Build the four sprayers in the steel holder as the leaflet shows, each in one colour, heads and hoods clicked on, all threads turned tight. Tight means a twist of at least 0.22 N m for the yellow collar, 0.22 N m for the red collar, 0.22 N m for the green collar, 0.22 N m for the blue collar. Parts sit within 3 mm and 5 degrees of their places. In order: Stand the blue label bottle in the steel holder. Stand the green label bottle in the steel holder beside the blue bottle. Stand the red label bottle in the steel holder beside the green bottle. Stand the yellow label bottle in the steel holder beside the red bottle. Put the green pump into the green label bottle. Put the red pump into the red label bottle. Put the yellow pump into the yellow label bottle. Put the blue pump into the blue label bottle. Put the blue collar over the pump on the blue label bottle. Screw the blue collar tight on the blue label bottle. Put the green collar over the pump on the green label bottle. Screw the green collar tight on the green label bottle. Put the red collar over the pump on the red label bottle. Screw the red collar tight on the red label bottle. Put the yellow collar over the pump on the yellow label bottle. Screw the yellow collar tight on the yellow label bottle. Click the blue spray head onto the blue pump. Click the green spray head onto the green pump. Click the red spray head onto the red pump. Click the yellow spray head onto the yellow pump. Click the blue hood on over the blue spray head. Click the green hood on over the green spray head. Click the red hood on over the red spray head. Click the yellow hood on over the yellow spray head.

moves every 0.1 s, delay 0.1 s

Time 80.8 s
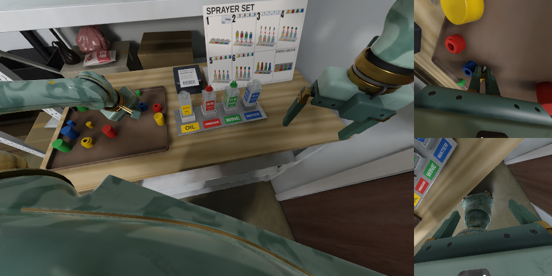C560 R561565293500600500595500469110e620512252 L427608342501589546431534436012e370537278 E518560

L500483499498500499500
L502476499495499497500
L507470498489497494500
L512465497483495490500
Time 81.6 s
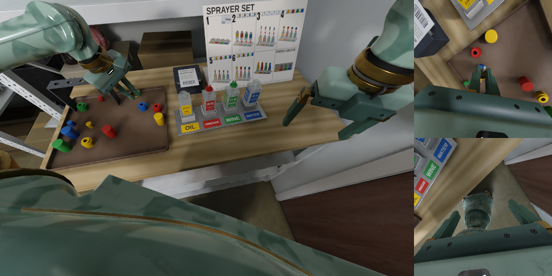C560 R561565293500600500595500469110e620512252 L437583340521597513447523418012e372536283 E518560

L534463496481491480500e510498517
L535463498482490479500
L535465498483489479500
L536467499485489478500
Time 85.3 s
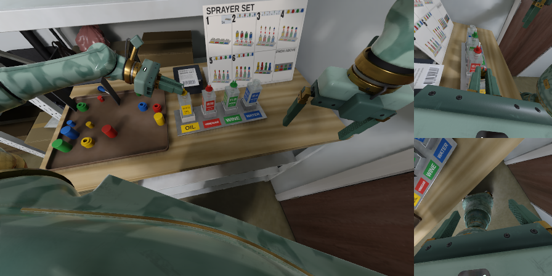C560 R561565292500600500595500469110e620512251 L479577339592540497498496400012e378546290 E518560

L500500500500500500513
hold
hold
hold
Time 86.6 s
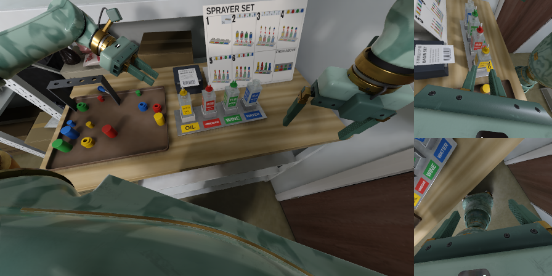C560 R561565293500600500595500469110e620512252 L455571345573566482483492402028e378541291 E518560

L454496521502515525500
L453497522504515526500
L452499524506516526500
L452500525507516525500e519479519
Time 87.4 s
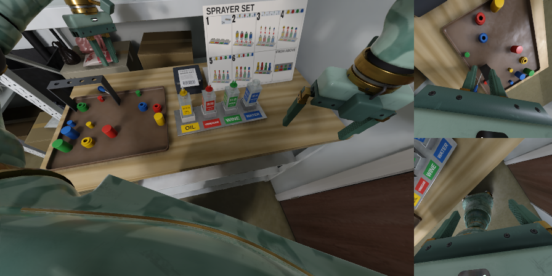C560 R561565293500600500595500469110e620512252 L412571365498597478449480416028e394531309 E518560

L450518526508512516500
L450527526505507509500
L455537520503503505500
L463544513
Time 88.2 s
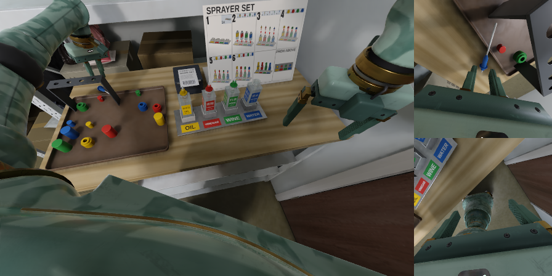C560 R561565292500600500595500469110e621512251 L381596378476596488441476423028e399542312 E518560

hold
hold
L500500499
hold
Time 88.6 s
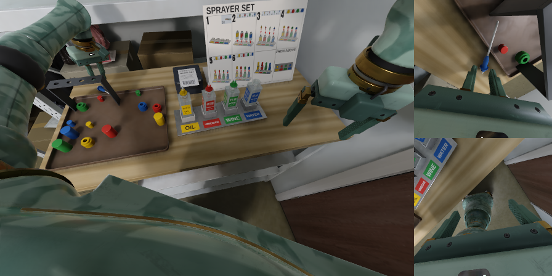C560 R561565292500600500595500469110e620512251 L380598378476596489441476423028e399543312 E518560

hold
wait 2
L498501496
L496505493
L494515494500499500500
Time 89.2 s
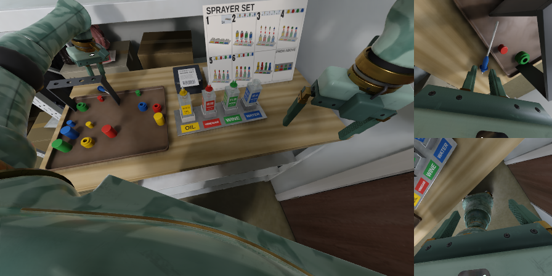C560 R561565292500600500595500469110e620512251 L380598377475596489441476423028e398543311 E518560

L493523496
L494522497
L496516497
L497509498
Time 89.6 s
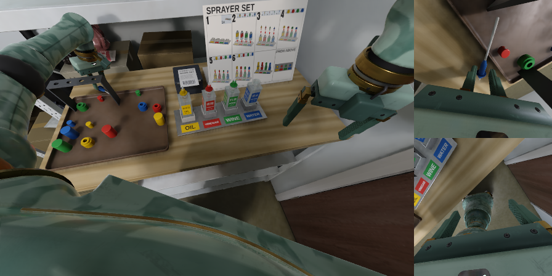C560 R561565292500600500595500469110e620512251 L377606375476596489442476422028e397547310 E518560

L499505499
hold
hold
hold
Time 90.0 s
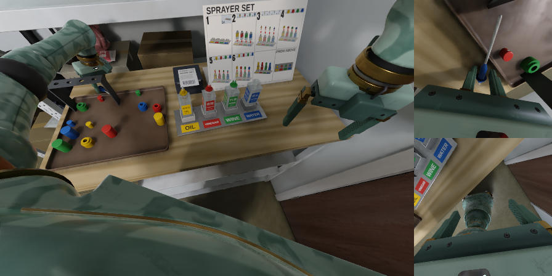C560 R561565292500600500595500469110e620512251 L377610375476596489442476422028e397548310 E518560

L499499499500500500472
hold
L500500500
hold
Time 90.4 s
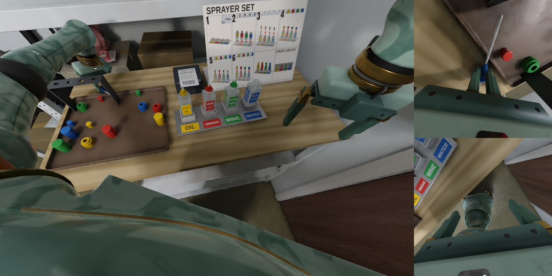C560 R561565292500600500595500469110e620512251 L376610375475596489442476422013e397548310 E518560

hold
hold
L500494500
L503488501
L513483505
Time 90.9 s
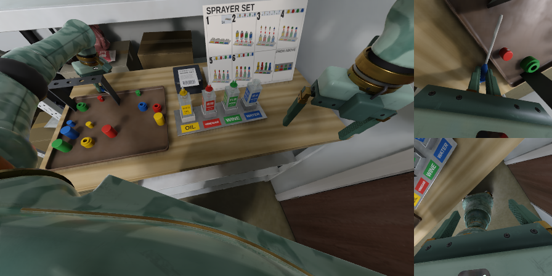C560 R561565292500600500595500469110e620512251 L377609375475596489442476422013e397548310 E518560

L525479509
L537476509
L547474505
L550477495501503500500
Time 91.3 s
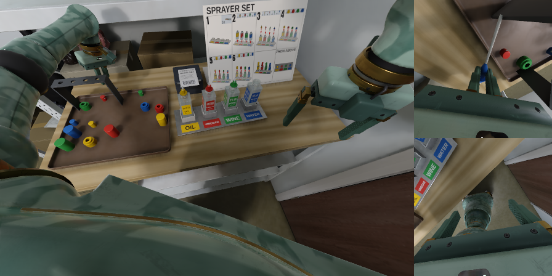C560 R561565292500600500595500469110e620512251 L387600378475596489442476422013e400545312 E518560

L551483485502508500500e488493493
L550490480505517499500
L549496478509527498500
L548503477511531497500
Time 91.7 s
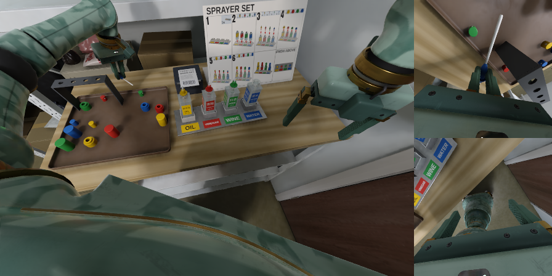C560 R561565293500600500595500469110e620512252 L410593375474596498431480430013e395542309 E518560

L546510476510531496500
L541520479510530495500
L534528483509528494500
L522528489507522494500
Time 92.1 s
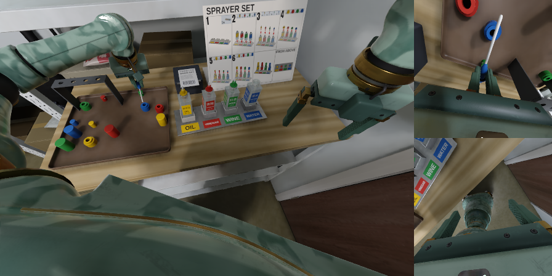C560 R561565293500600500595500469110e620512252 L430597366483595525406492467013e387546302 E518560

L511523495505515495500
L504515498503509497500
L500508499
L499507499
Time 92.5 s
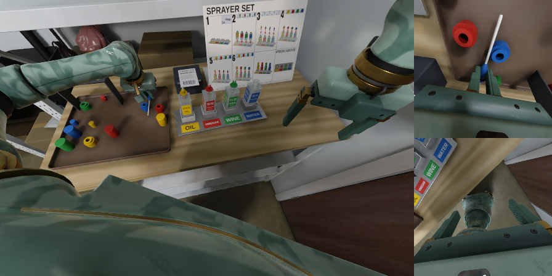C560 R561565293500600500595500469110e621512252 L437607363497594535400500491013e384549297 E518560

L499510499
hold
hold
hold
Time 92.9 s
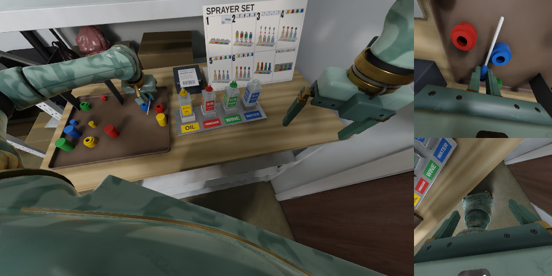C560 R561565293500600500595500469110e620512252 L437609363497594535400500491013e384550297 E518560

L500500500500500500500
hold
hold
hold
hold
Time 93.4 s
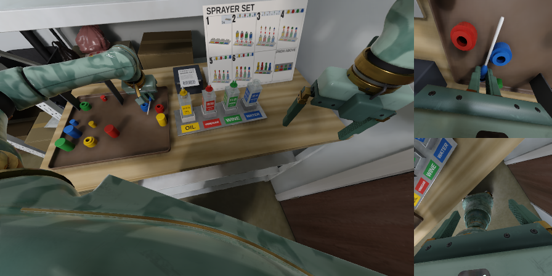C560 R561565293500600500595500469110e620512252 L437609363497594535400500491013e384550297 E518560

L499499499500500500517
hold
hold
hold
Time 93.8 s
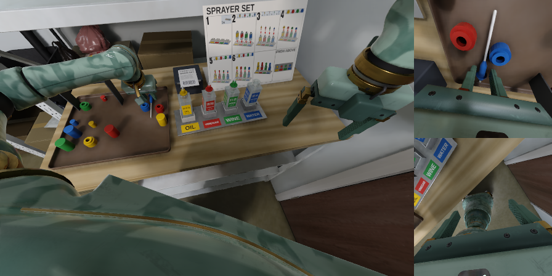C560 R561565293500600500595500469110e620512252 L437609363497594535400500491030e384550297 E518560

L500498500
L500493500
L499487500498500500500
L498481502492500500500
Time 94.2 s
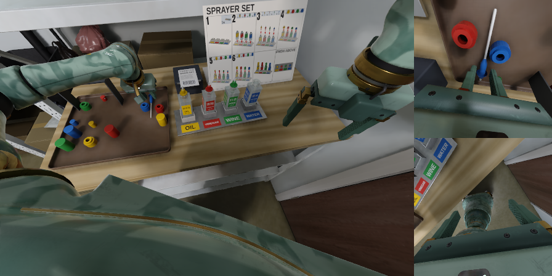C560 R561565293500600500595500469110e620512252 L436607363497594534400500491030e384549297 E518560

L499479506485501499496
L500483512479501498500
L500488516477500498500
L500493515482501499500
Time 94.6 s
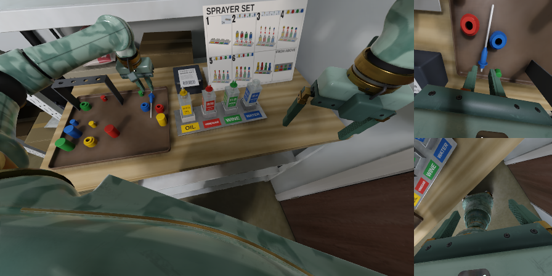C560 R561565293500600500595500469110e620512252 L436599367500600510400501492026e389547303 E518560

L500498510488501500500
L499501504493500500500
L499501502
hold
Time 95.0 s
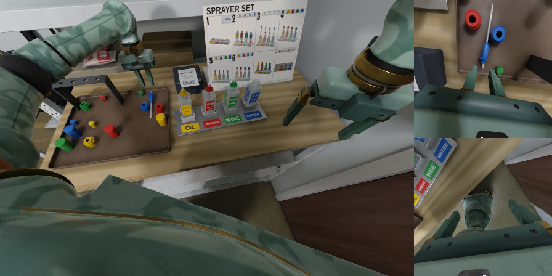C560 R561565293500600500595500469110e620512252 L436598370501600492400500492026e400547312 E518560

L500500499500500500500
hold
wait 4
L499500499500495500500
L498502497500492500500
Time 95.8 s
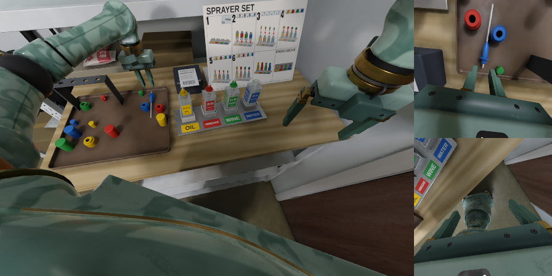C560 R561565293500600500595500469110e620512252 L436599370501600492400500491026e400547312 E518560

L499511497500494500500
L500521497
L501523498
L500519498
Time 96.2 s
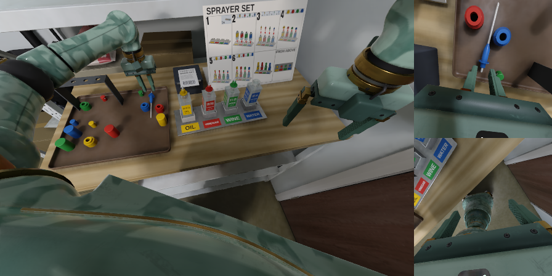C560 R561565293500600500595500469110e620512252 L435605369501600492401500484026e399549311 E518560

L500512498
L500506499
L500503499
hold
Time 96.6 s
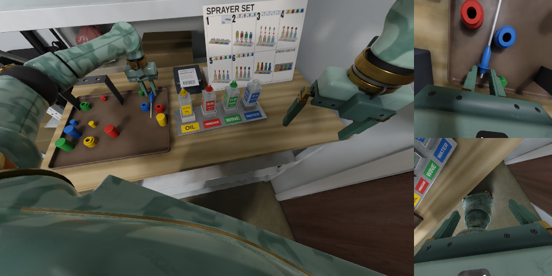C560 R561565293500600500595500469110e620512252 L435610369501600492401500484026e399552310 E518560

L500499500
L500499500500500500474
hold
hold
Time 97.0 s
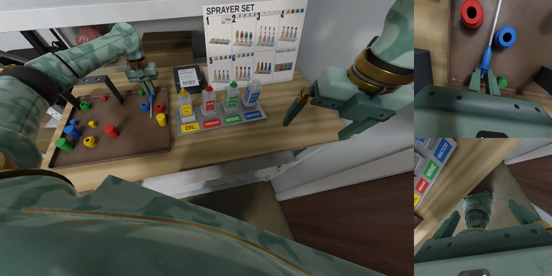C560 R561565293500600500595500469110e620512252 L435610369501600492401500484012e399552310 E518560

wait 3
L500495500
L500489500
L501480499503501501500
L505472499506502501500
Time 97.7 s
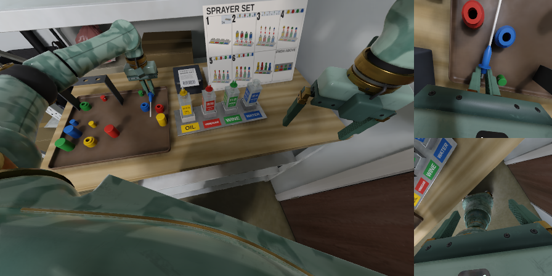C560 R561565293500600500595500469110e620512251 L435608369502600492401500484012e399551310 E518560

L516465500514504502500
L528462500522505503500
L537463498525506502500
L542466497526507501500
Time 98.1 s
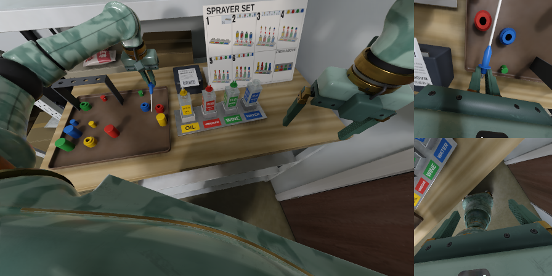C560 R561565293500600500595500469110e621512252 L443594369498599514401500489012e395547309 E518560

L545468498527507501500
L547470498527507500500
L548471497527507499500
L548472496527507498500
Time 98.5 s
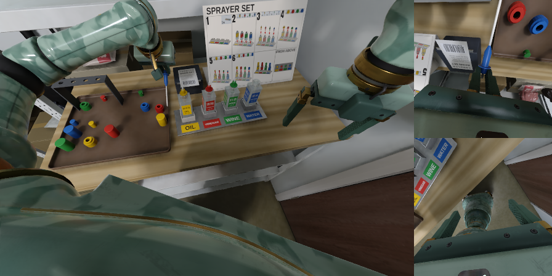C560 R561565293500600500595500469110e620512252 L462579369500585553400500500012e398546311 E518560

L549473495527506498500
L550474495527506498500
L551474495527507497500
L551474494527507496500e535510511
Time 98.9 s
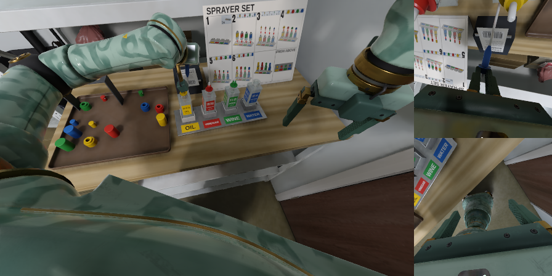C560 R561565293500600500595500469110e620512252 L485567367508556582401500510012e409550317 E518560

L552474492525506496500e539508511
L554475491522505496500e545507510
L557478490513503498500
L559479489505501500500
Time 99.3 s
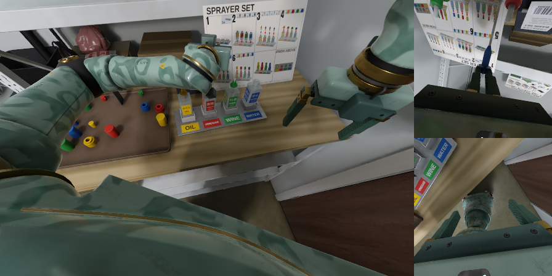C560 R561565293500600500595500469110e620512252 L508555364519521596402500519012e427554321 E518560

L559481489501501500500
L555484489
L544489491
L532493493
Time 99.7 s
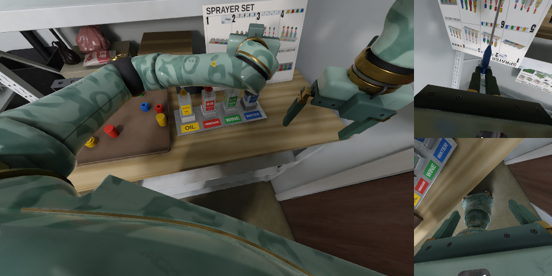C560 R561565293500600500595500469110e620512252 L534546359520517596402500520012e454553322 E518560

L519497496
L509500499
L503501500
hold
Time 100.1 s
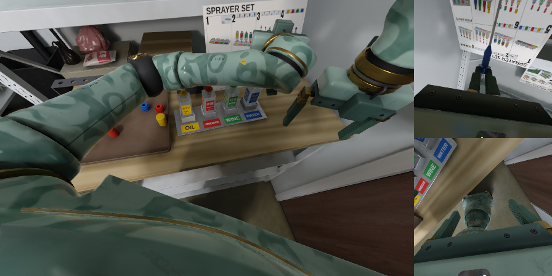C560 R561565293500600500595500469110e620512252 L544544357520517596402500521012e464551320 E518560

hold
hold
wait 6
L500499499e504514495
Le506525491
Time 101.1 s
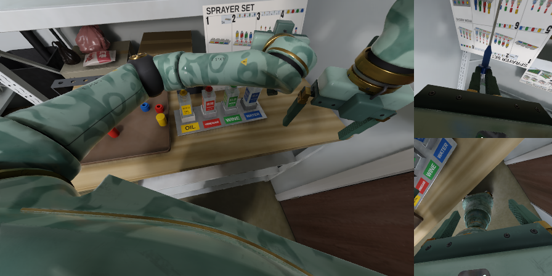C560 R561565293500600500595500469110e620512252 L544545357520517596402500521012e464551320 E518560

Le506525489
L500502499e504518491
L501505498502500499500
L501510498
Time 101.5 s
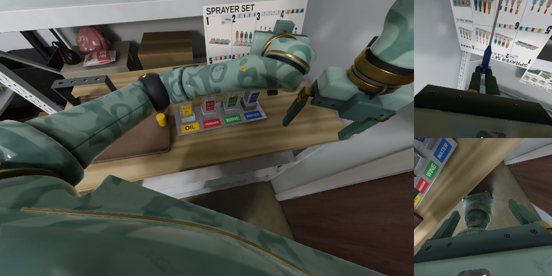C560 R561565293500600500595500469110e620512252 L544545357520518596402500521012e467561316 E518560

L500514499
L500520499e498513496
L500526499e497516494
L500530499e496519492
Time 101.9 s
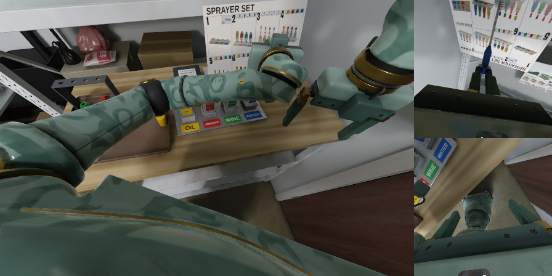C560 R561565293500600500595500469110e620512252 L544552357521516597402500521012e465565315 E518560

L500531499e496520490
L499531499
L499531500
L499527500e497516491
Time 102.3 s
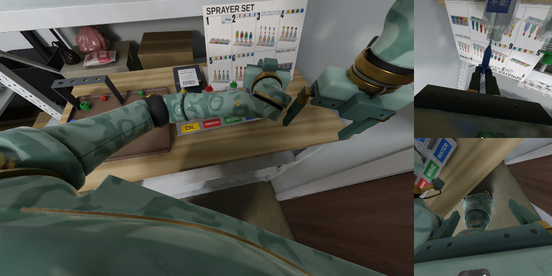C560 R561565293500600500595500469110e620512252 L545566357521516597402500521012e463573311 E518560

L500520499e499515490
L500513499
L500508499
hold
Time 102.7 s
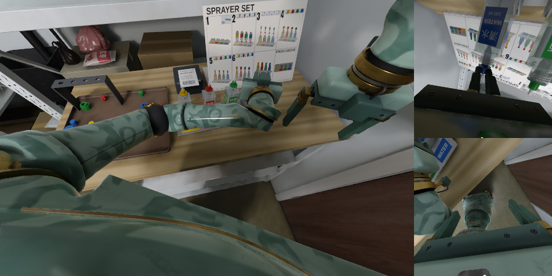C560 R561565293500600500595500469110e620512252 L545575357521516597402500521012e462578308 E518560

L500502500
hold
hold
L500500500500500500500
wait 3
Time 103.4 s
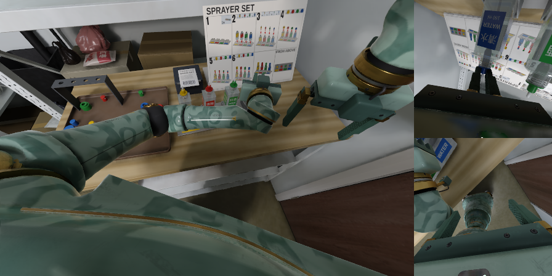C560 R561565293500600500595500469110e620513252 L545576357521515597402500521012e462579308 E518560

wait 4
L500499500500500500513
hold
hold
hold
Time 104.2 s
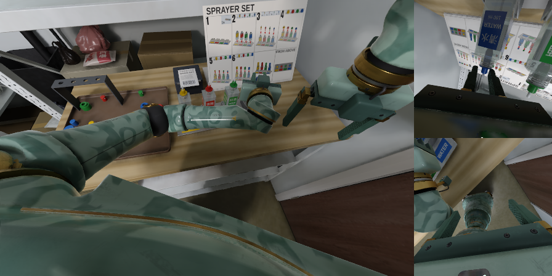C560 R561565293500600500595500469110e620512252 L545576357521515597402500521025e462579308 E518560

hold
L500495499
L499490500499499500500
L492483500496499500500
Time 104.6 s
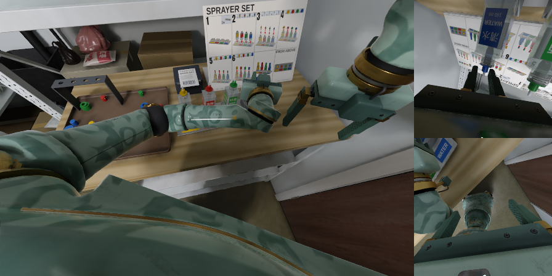C560 R561565293500600500595500469110e620512252 L544575357520515597402500521025e462578308 E518560

L483478499493500501524
L467483499489500503500
L452493499484499504500
L443501500481499504500
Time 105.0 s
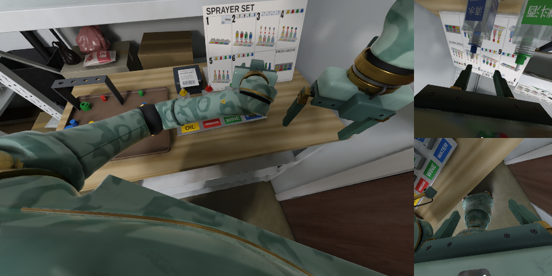C560 R561565293500600500595500469110e620512252 L534568357519530594402500520049e458579309 E518560

L440506499480499504500
L439509498479499505500e478517489
L440511498479498505500
L448511499482498504500
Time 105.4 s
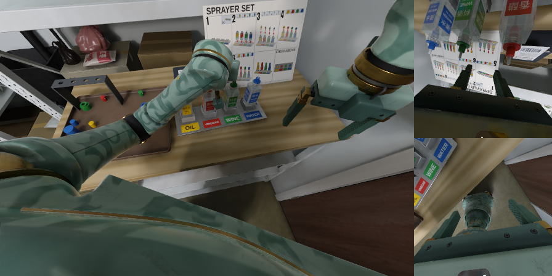C560 R561565293500600500595500469110e620512252 L507570356516558580402500519049e446586305 E518560

L458510498486499503500
L464509498487499503500e500508490
L463510498487499504500e469488510
L458512498485498504500e433467524
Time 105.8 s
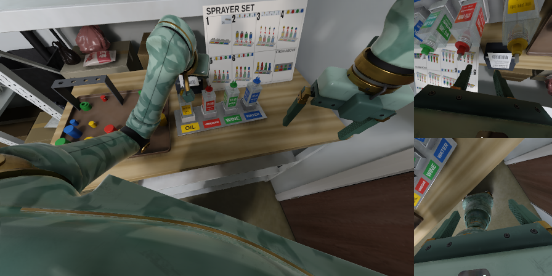C560 R561565293500600500595500469110e620513252 L489575355513575565402501519049e443592300 E518560

L451514497482498504500e423458519
L446516496480499504500e426457506
L443517495479499504500e431457495
L442519495478498503500e443464488
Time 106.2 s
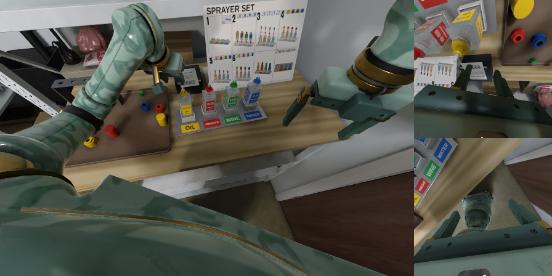C560 R561565293500600500595500469110e621512252 L467581353507590544401499517049e413576306 E518560

L442521495478498503500
L446524496479499503500
L451524496481499503500
L464522496485499503500
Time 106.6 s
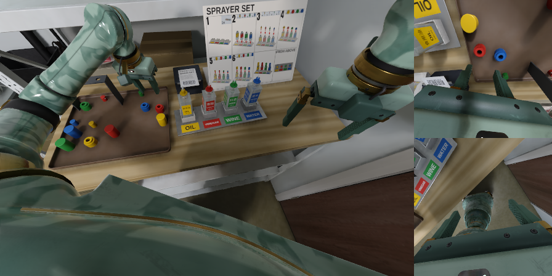C560 R561565293500600500595500469110e621513252 L443591351502599513401500515049e393565300 E518560

L478519497490500502500
L490514499495500501500
L496508499
L499503499500500501500
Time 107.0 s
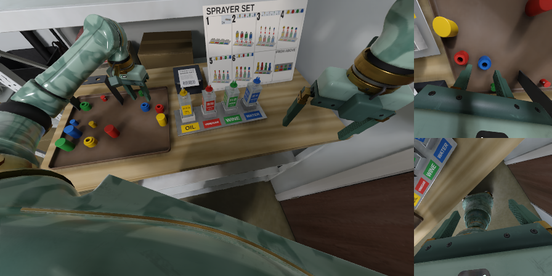C560 R561565293500600500595500469110e620512251 L434599350500600500401500515049e390565297 E518560

hold
L500500500
hold
hold
L498502499
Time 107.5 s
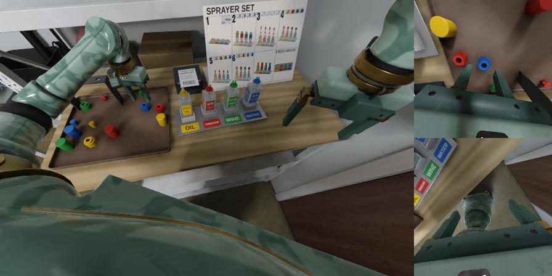C560 R561565293500600500595500469110e620512252 L434599350499600500401499515049e390565297 E518560

L497507498500500499500
L498516499e503515493
L499522499e507520493
L500520499
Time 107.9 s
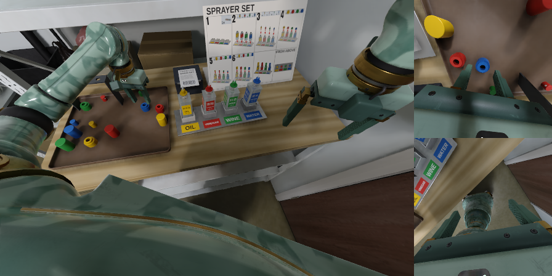C560 R561565293500600500595500469110e621512252 L433603350500600500401501515049e391568295 E518560

L500514499
L500508500
L500505500
hold
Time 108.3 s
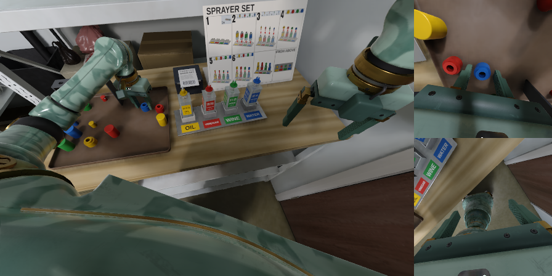C560 R561565293500600500595500469110e620512252 L433610350500600500401500515049e393574293 E518560

hold
L500500499501500500460
L500500500500500500460
L500499500500500500460
